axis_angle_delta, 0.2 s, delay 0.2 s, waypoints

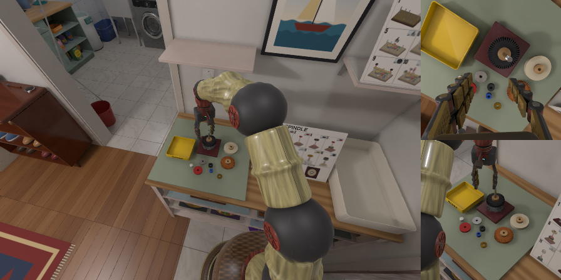R 646 247 1045, -1 0 -100, 40 -92 0, 63. Camera 52 198 1769, 60 2 -80, 4 -100 0

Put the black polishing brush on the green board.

position: 4.1 -1.3 -0.4; rotation: -0.80 -0.59 -0.04 0.5
